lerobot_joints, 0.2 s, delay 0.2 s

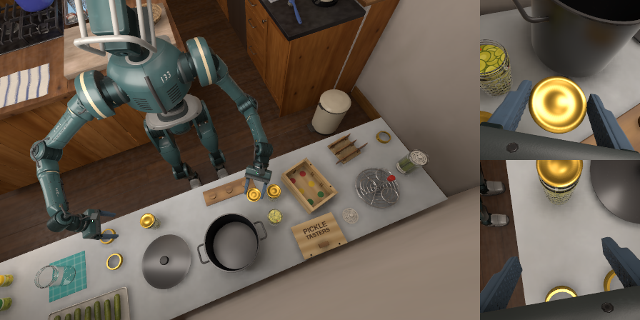R joints 30 65 -35 83 -87 77 -92, 448 -399 142, 8 41 -91, 99 7 12, 95. L joints 11 27 -5 97 -125 60 -34, 543 234 139, 61 -49 -62, -62 -79 1, 65. Torso joints 485. Base. Camera 820 137 1130, -42 9 -90, 35 93 -7
{"right_j1.pos": 29.6, "right_j2.pos": 65.4, "right_j3.pos": -35.5, "right_j4.pos": 83.3, "right_j5.pos": -86.6, "right_j6.pos": 77.0, "right_j7.pos": -91.7, "right_grip.pos": 87, "left_j1.pos": 10.9, "left_j2.pos": 26.8, "left_j3.pos": -5.5, "left_j4.pos": 96.6, "left_j5.pos": -124.6, "left_j6.pos": 60.0, "left_j7.pos": -34.1, "left_grip.pos": 59, "t1.pos": 485.3, "forward.pos": 0.0, "left.pos": 0.0, "turn_left.pos": 0.0}

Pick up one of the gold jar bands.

{"right_j1.pos": 34.8, "right_j2.pos": 65.8, "right_j3.pos": -39.0, "right_j4.pos": 79.0, "right_j5.pos": -94.8, "right_j6.pos": 83.0, "right_j7.pos": -105.5, "right_grip.pos": 87, "left_j1.pos": 13.5, "left_j2.pos": 25.4, "left_j3.pos": -4.1, "left_j4.pos": 92.8, "left_j5.pos": -130.1, "left_j6.pos": 57.9, "left_j7.pos": -28.8, "left_grip.pos": 56, "t1.pos": 485.1, "forward.pos": 0.0, "left.pos": -0.1, "turn_left.pos": 0.0}
